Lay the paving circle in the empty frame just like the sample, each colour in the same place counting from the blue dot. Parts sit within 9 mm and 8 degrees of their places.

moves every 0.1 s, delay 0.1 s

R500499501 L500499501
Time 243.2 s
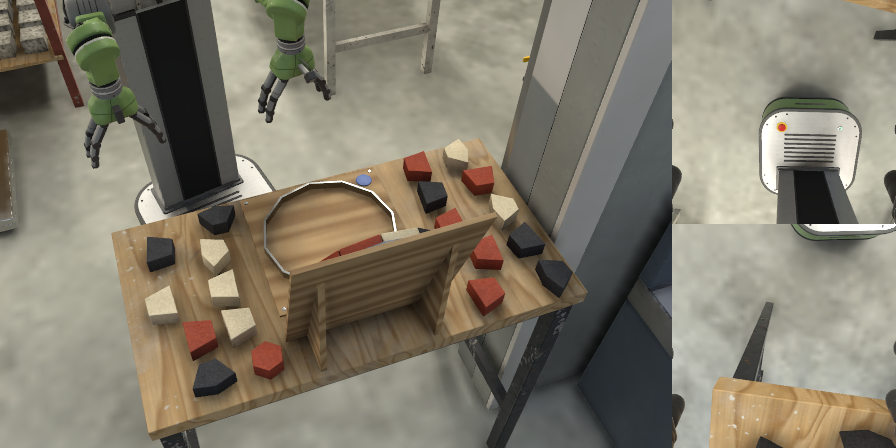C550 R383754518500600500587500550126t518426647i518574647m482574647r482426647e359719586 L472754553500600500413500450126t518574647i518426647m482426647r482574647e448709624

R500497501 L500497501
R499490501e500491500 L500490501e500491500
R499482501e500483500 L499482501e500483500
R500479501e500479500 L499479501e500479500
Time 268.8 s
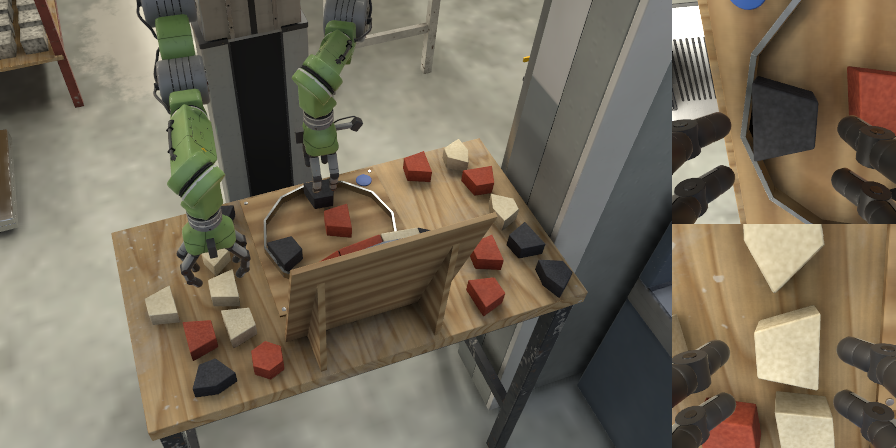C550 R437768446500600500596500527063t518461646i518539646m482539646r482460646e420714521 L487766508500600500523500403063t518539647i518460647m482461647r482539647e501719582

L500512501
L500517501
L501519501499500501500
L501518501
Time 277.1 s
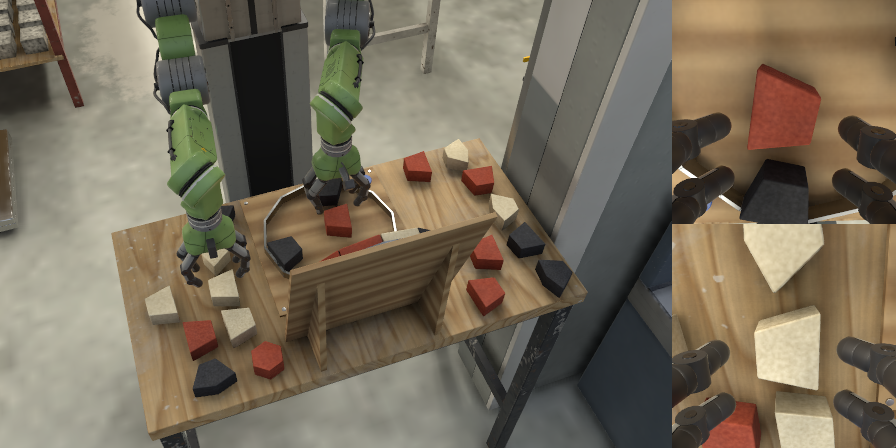C550 R437768446500600500596500527063t518461646i518539646m482539646r482460646e420714521 L495766488500600500402500482063t518540647i518461646m482461646r482540646e502711565

hold
L501499501500501500500
hold
hold
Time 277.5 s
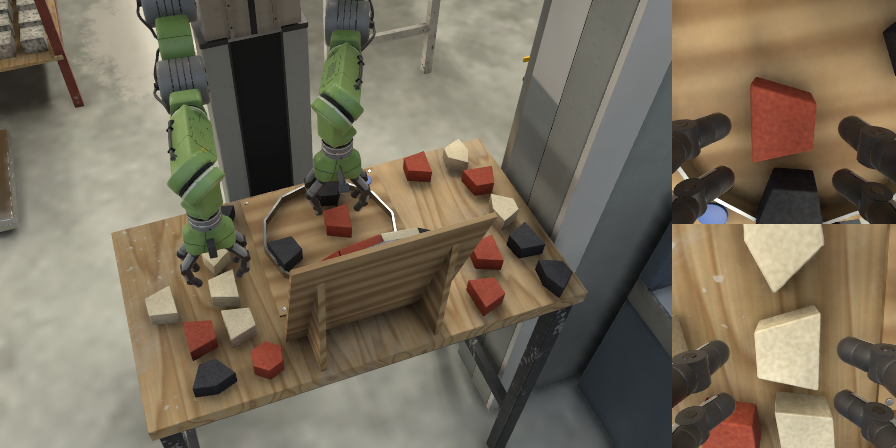C550 R437768446500600500596500527063t518461646i518539646m482539646r482460646e420714521 L496766488500600500401500487063t518540647i518461646m482461646r482540646e502711564

hold
L500506502
L500512502
L500517502
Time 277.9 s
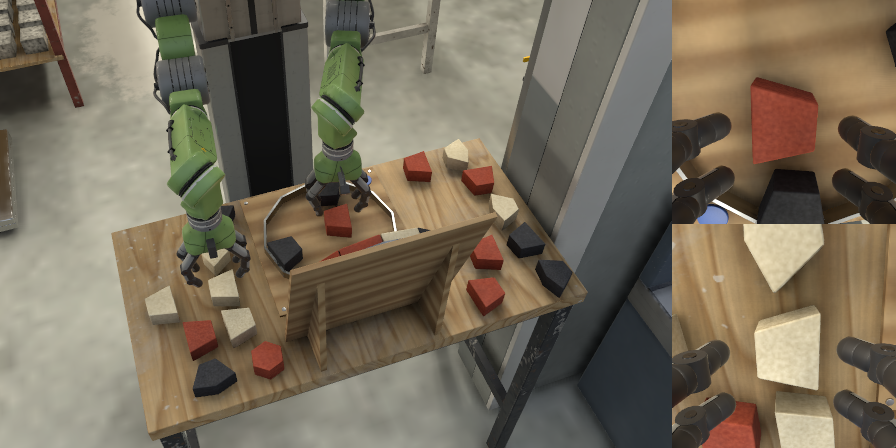C550 R437768446500600500596500527063t518461646i518539646m482539646r482460646e420714521 L496769488500600500401500487063t518540647i518461646m482461646r482540646e502712565

L500519501
L500519502
L500516502
L500511501
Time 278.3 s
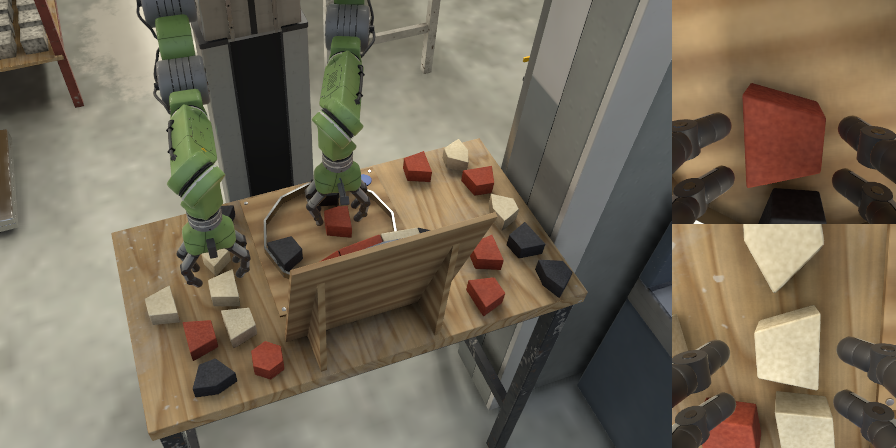C550 R437768446500600500596500527063t518461646i518539646m482539646r482460646e420714521 L496777488500600500401500487063t518540647i518461646m482461646r482540646e502714565

L500507501
hold
hold
hold
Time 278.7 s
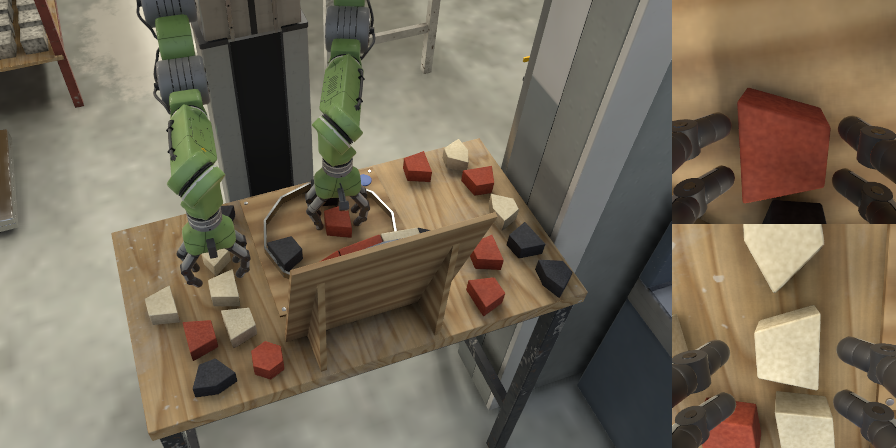C550 R437768446500600500596500527063t518461646i518539646m482539646r482460646e420714521 L496778488500600500401500487063t518540647i518461646m482461646r482540646e502715565

Lt500495500i500505500m500505500r500495500
hold
Lt500495500i500505500m500505500r500495500
Lt500495500i500505500m500505500r500495500
Lt500495500i500505500m500505500r500495500
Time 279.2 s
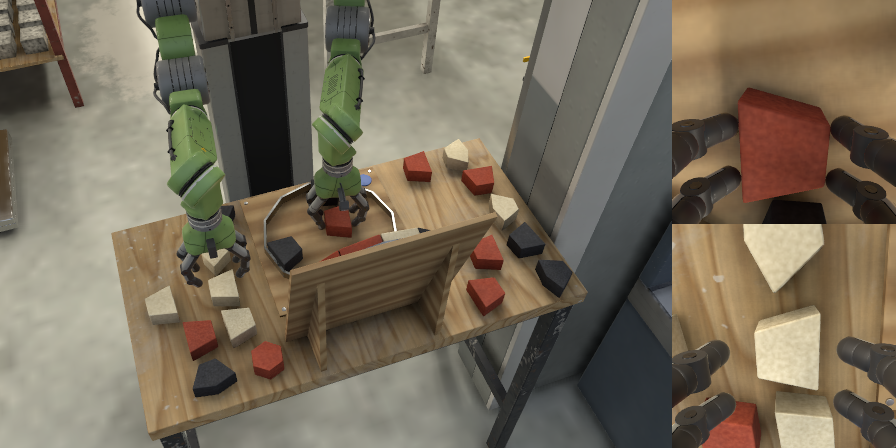C550 R437768446500600500596500527063t518461646i518539646m482539646r482460646e420714521 L496778488500600500401500487051t518533647i518466646m482466646r482534646e502715565

Lt500495500i500505500m500505500r500495500
Lt500496499i500505499m500505499r500495499
Lt500488497i500517496m500517496r500484496
Lt500481494i500528491m500528491r500473491
Lt500478493i500531490m500531490r500470490
L500496501m500530490
L500490501t500479494r500471491
L500483501
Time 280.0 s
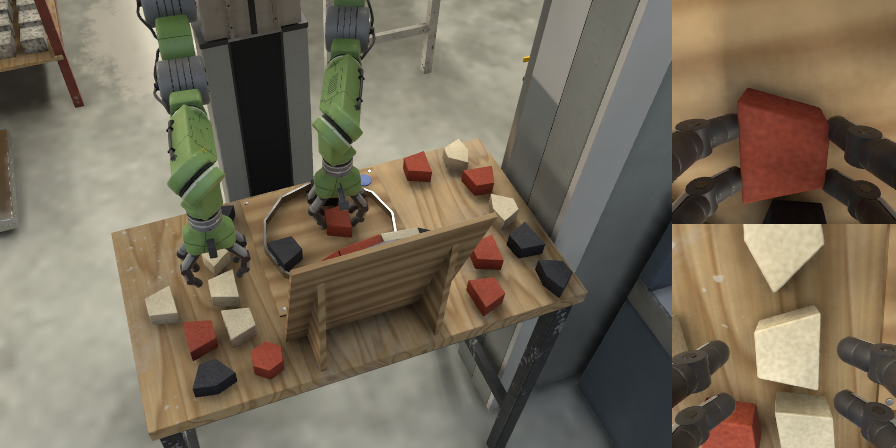C550 R437768446500600500596500527063t518461646i518539646m482539646r482460646e420714521 L495778488500600500401500487046t518531646i518468646m482469646r482531646e502714565

L500480501500499500500
L498480502500493500500
L495483506500484500500
L491487510500472500500
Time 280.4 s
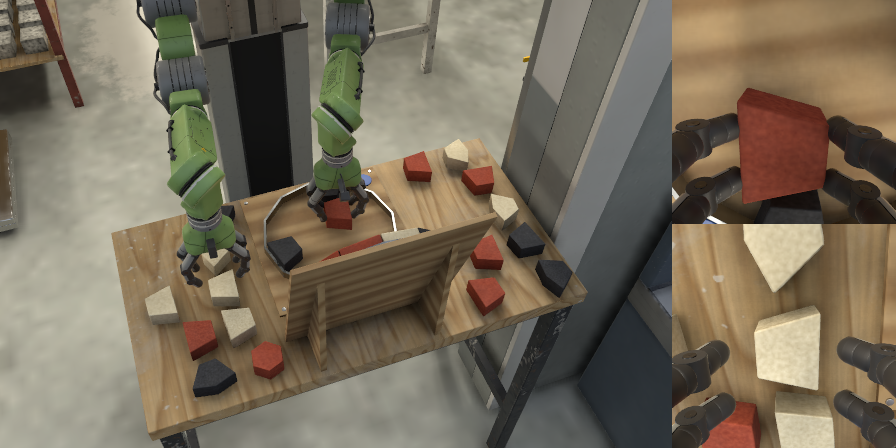C550 R437768446500600500596500527063t518461646i518539646m482539646r482460646e420714521 L495770488500600500402500480046t518531646i518468646m482469646r482531646e501713566

L487490512500461500500
L484494514500453500500
L484496515500450500500
L484497516500450500500
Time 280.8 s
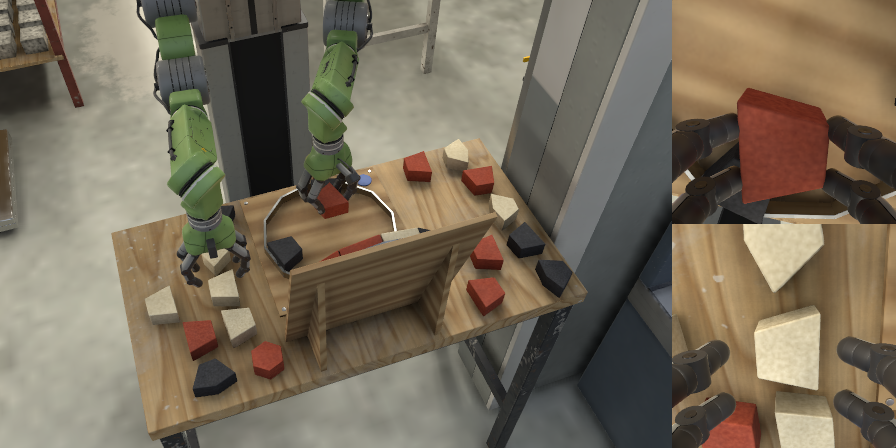C550 R437768446500600500596500527063t518461646i518539646m482539646r482460646e420714521 L489767493500600499430499429046t518531646i518468646m482469646r482531646e500715570

L484498516500450500500
L484499515501450500500
L483500515500450500500
L484500514500451500500
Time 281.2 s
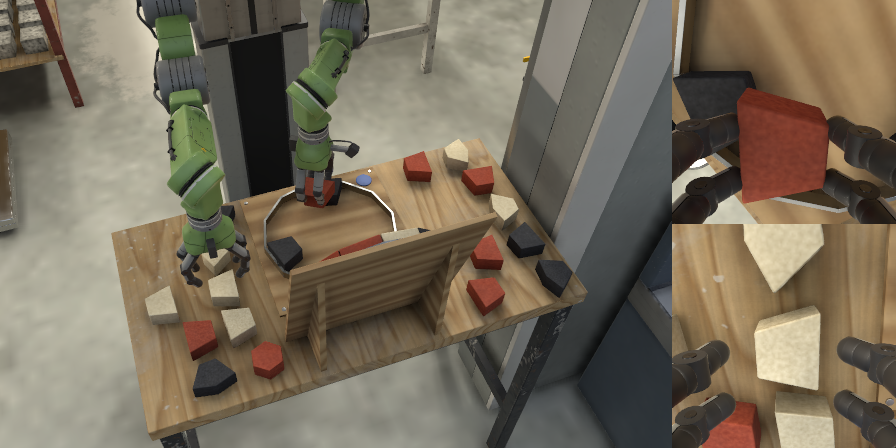C550 R437768446500600500596500527063t518461646i518539646m482539646r482460646e420714521 L483767499500600500496500400046t518531646i518468646m482469646r482531646e499719574

L486500514500455501500
L489500511500465501500
L493500508500478500500
L497499504500489500500
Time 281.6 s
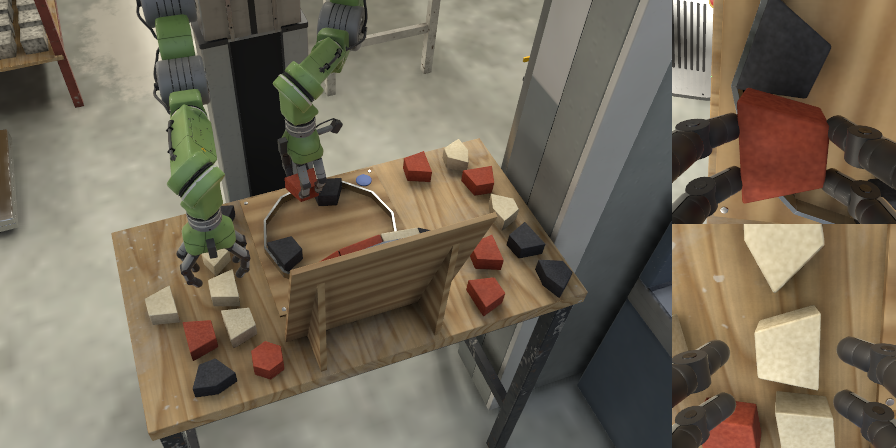C550 R437768446500600500596500527063t518461646i518539646m482539646r482460646e420714521 L477767504500600499552499414046t518531646i518468646m482469646r482531646e498721577

hold
hold
hold
R501505500 L500500500
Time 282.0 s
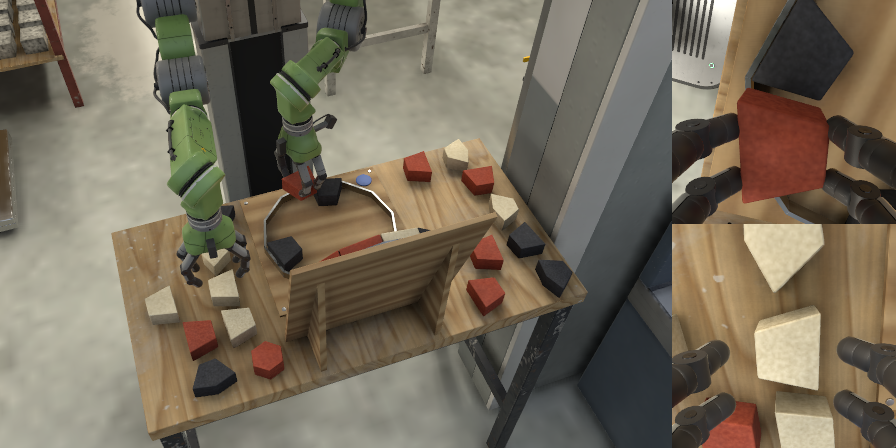C550 R437768446500600500596500527063t518461646i518539646m482539646r482460646e420714521 L476767505500600499557499418046t518531646i518468646m482469646r482531646e498721577

R502512499 L500502500500501500500
R503517499 L501503500
R503518499 L501505500
R502517500 L500508501
